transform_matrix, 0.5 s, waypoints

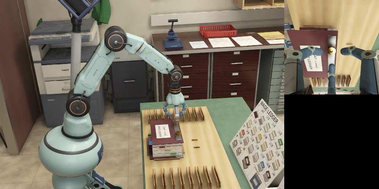R 458 50 156, 1 1 -100, 88 -48 0, 51, tips 0 -33 136, 29 17 138, -29 18 138. Base. Camera 296 -1515 1058, 0 90 -44, 100 -2 -5
matrix: 0.479 0.878 0.007 0.458 0.878 -0.479 0.009 0.050 0.011 0.002 -1.000 0.156; gripper: 0.051; thumb: 0.000 -0.033 0.136; index: 0.029 0.017 0.138; middle: -0.029 0.018 0.138
base: 0.000 0.000 0.000

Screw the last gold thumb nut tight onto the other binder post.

matrix: 0.479 0.878 0.004 0.405 0.878 -0.479 0.009 0.050 0.010 0.000 -1.000 0.219; gripper: 0.060; thumb: 0.000 -0.038 0.140; index: 0.032 0.019 0.140; middle: -0.033 0.019 0.140
